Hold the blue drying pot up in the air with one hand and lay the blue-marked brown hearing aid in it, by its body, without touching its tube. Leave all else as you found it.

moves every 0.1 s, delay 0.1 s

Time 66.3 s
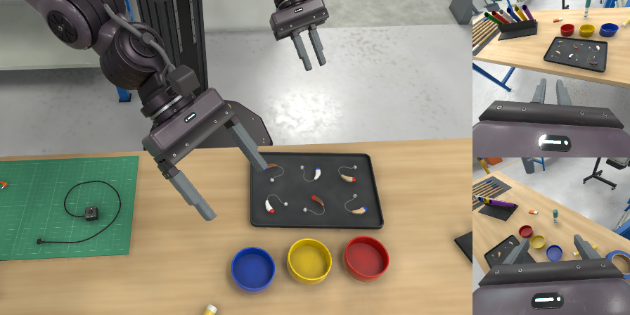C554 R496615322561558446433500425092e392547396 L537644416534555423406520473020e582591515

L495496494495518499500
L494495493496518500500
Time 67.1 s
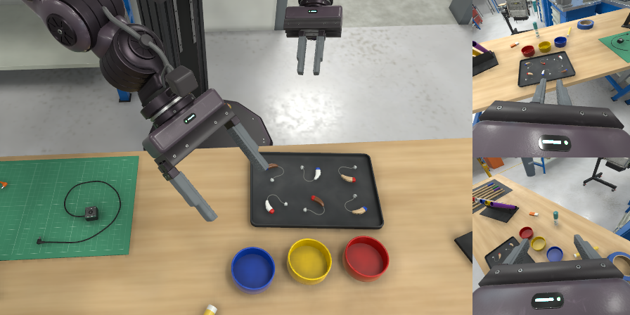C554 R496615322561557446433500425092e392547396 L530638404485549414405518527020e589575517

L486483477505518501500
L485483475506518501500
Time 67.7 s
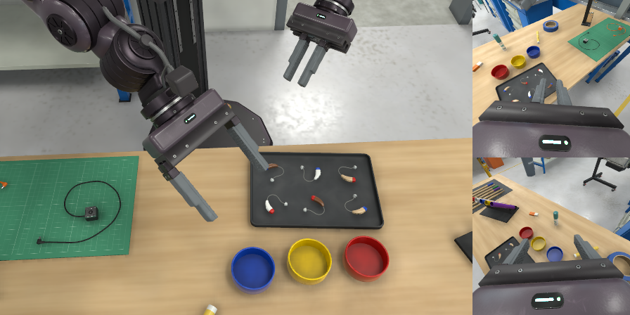C554 R496615322561557446433500425092e392547396 L520627386453560435424510564020e584563500

L484482477507517498500e470481460
L484483479507517498500e466483461
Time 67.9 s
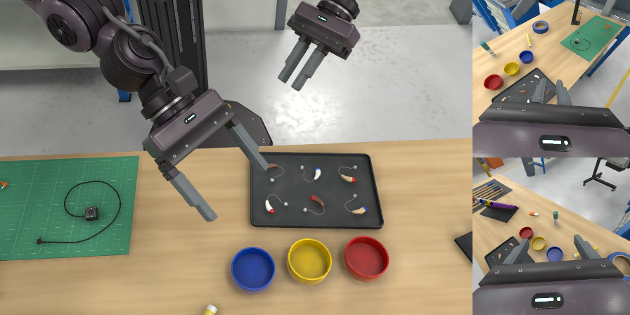C554 R496616322561558446433500425092e392547396 L516622379444565448436506577020e575556487

R499498502499500500500 L486483482506517498500
L488486486505517498500
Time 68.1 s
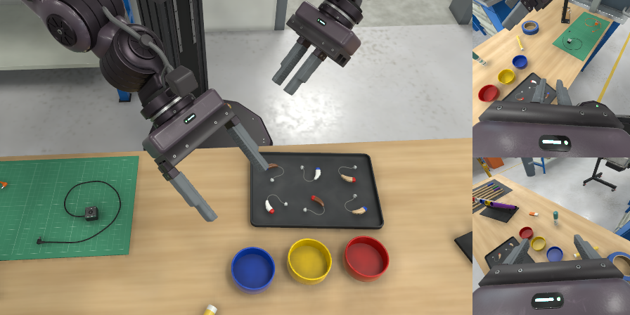C554 R496615322561557445433500425092e392547396 L512619374439568460447502585020e567552479

L491489491503514498500
L494492497502510499500
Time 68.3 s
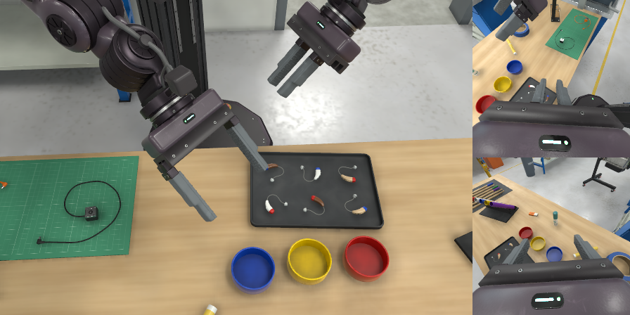C554 R496616322561557445433500425092e392546396 L510616372436570469457501590020e559550473

R501498502 L498495500501506499500
hold
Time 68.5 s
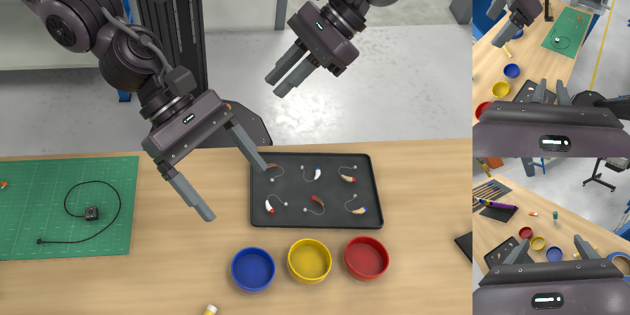C554 R496615322561557445433500425092e392546396 L509615371435570472461500592020e557550472

hold
hold
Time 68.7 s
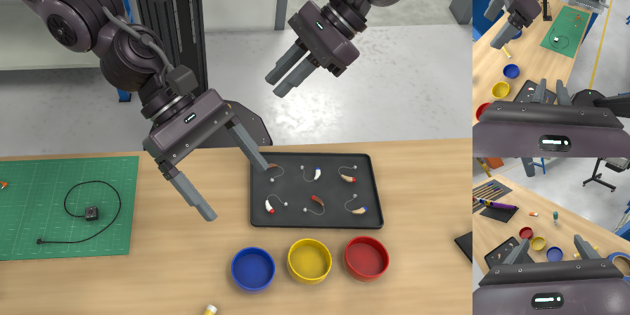C554 R496615322561557445433500425092e392547396 L510615371435571473462500592020e555550471

R499499502
hold
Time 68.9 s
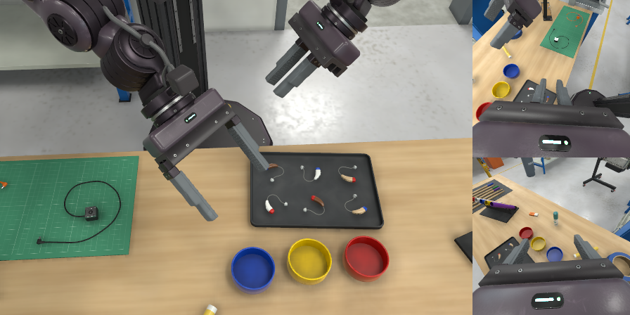C554 R496615322561557445433500425092e392547396 L510615371435571473462500592020e555550471

hold
R499498503 L499499504
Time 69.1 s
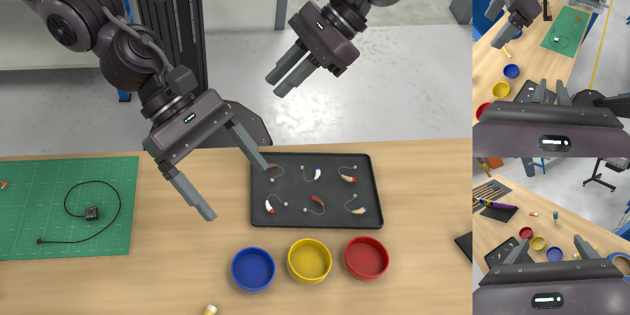C554 R496615322561557445433500425092e392547396 L510615371435571473462500592020e555550471

R499498504
hold
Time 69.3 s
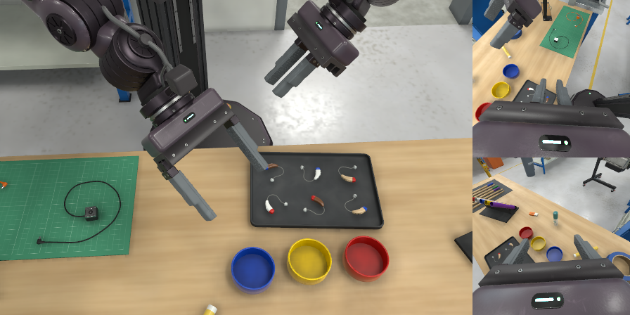C554 R496615322561557445433500425092e392546396 L509615371435571473462500592020e556550471

L500499503
hold
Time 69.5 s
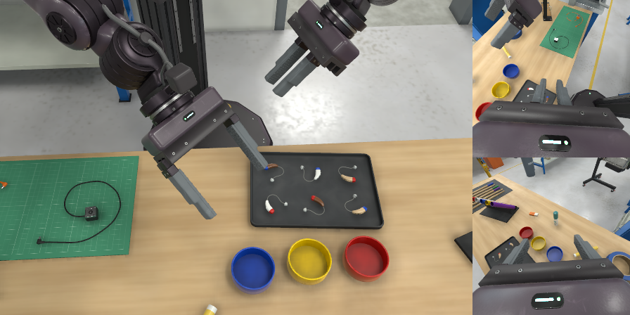C554 R496615323561557445433500425092e392546397 L509615372435571473462500592020e556550471

hold
R500501502 L500501502
R500506502e502510498 L500506502e496509498
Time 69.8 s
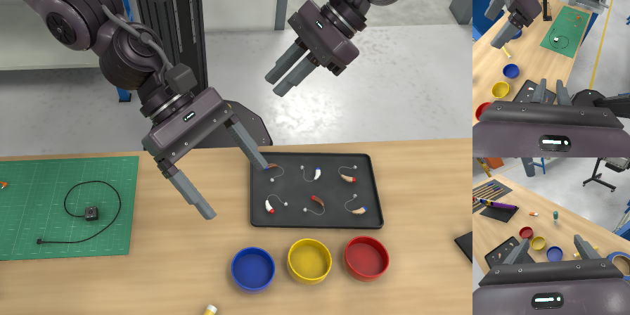C554 R496615323561557445433500425092e392546397 L510615372435571473462500592020e556550471

R499512502e502516498 L499513503e497516498
R500517502e501522498 L499518502e497521498
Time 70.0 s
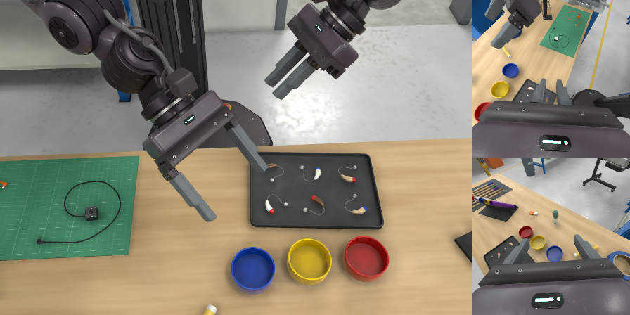C554 R496618323561557445433500425092e392547396 L509618372435571473462500592020e556551471

R500521501e501526498 L500521501e496524497
R499526501e501530497 L500526502e496528497
